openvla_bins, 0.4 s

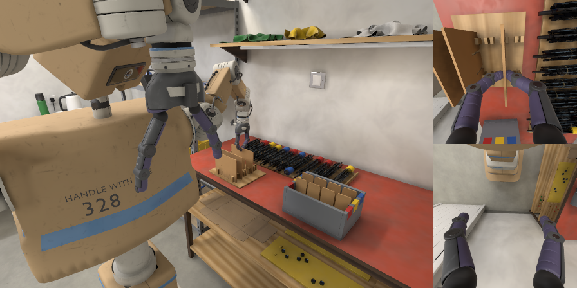R -53 34 388, 4 92 39, 74 -28 61, 126, tips 0 -74 146, 0 74 147. L 135 24 1264, 2 92 40, 76 -28 59, 0, tips 0 8 145, 0 -8 146. Base. Camera 1447, -4 -92 -39

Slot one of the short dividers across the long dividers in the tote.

128 128 128 128 128 128 255 128 128 128 128 128 128 131 92 110 131 125 127 0 128 124 125 128 134 124 128 128 128
